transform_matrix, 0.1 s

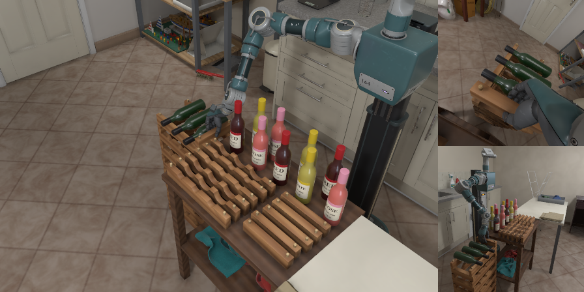R 391 -515 -11, 18 15 -97, 3 -99 -14, 23, tips 16 30 125, 23 68 125, 4 68 124, -12 73 122, -28 75 109. Base. Camera 1253 563 1146, -47 -57 -67, -77 64 -1
matrix: 0.983 0.034 0.179 0.391 0.007 -0.989 0.149 -0.515 0.182 -0.145 -0.973 -0.011; gripper: 0.023; thumb: 0.016 0.030 0.125; index: 0.023 0.068 0.125; middle: 0.004 0.068 0.124; ring: -0.012 0.073 0.122; little: -0.028 0.075 0.109
base: 0.000 0.000 0.000

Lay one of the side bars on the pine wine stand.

matrix: 0.983 0.034 0.179 0.391 0.007 -0.989 0.148 -0.515 0.182 -0.144 -0.973 -0.016; gripper: 0.008; thumb: 0.016 0.050 0.119; index: 0.022 0.058 0.123; middle: 0.004 0.059 0.121; little: -0.027 0.075 0.109
